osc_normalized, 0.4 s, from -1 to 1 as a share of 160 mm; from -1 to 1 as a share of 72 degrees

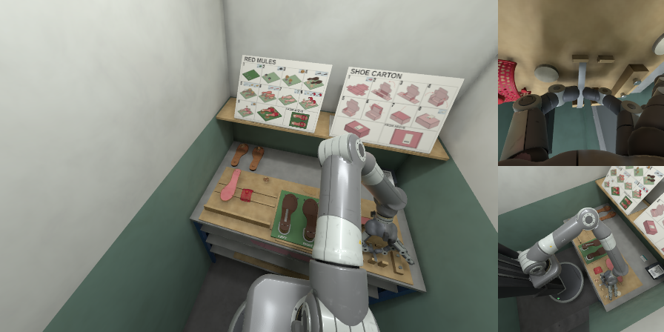R 387 -336 838, -41 -8 -91, -10 -99 14, 4, tips 0 -15 159, 30 124 157, 0 12 161, -30 124 157. Base. Camera 19 169 1710, 67 10 -73, 15 -99 0

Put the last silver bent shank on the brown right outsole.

[0.000, 0.000, 0.000, 0.000, 0.000, 0.000, 1.00, 0.000, 0.019, -0.007, 0.000, -0.062, 0.049, 0.000, -0.025, -0.013, 0.000, -0.049, 0.041, 0.000, 0.000, 0.000]
